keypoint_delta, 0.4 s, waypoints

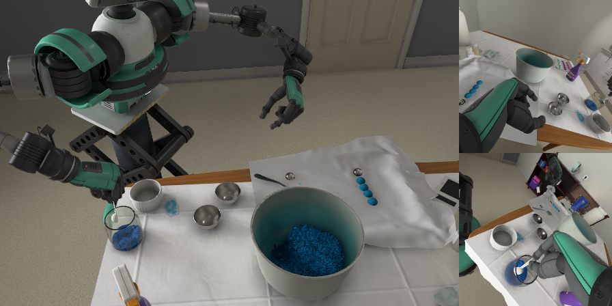R -305 619 564, 1 100 2, 93 -2 36, 0, tips 16 39 124, 17 50 125, 6 45 63, -10 43 56, -22 42 51. L 82 578 795, -71 61 -35, -46 -2 89, 22, tips 15 -21 124, 15 -73 126, 7 -43 74, -10 -40 66, -22 -39 60. Camera 763, -3 66 75, 100 5 0

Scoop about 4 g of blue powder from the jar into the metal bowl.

R498544503500500498500500498t503515494i503482492m500499501r501499500l500500500 L500500501499499503502498495t500501500i500500500m500500499r500500500l500500500
